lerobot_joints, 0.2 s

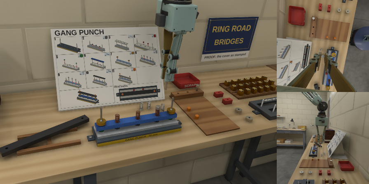R joints -16 44 86 1 51 -75, 868 241 164, -1 1 -100, -100 0 1, 14. Torso joints 162. Camera 142 645 533, 81 -33 -48, -35 -94 6
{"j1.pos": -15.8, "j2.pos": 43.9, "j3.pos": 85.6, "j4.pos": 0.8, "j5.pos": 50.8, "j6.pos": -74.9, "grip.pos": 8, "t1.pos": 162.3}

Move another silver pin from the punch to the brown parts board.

{"j1.pos": -12.7, "j2.pos": 45.0, "j3.pos": 84.0, "j4.pos": -0.1, "j5.pos": 50.9, "j6.pos": -77.4, "grip.pos": 0, "t1.pos": 162.3}
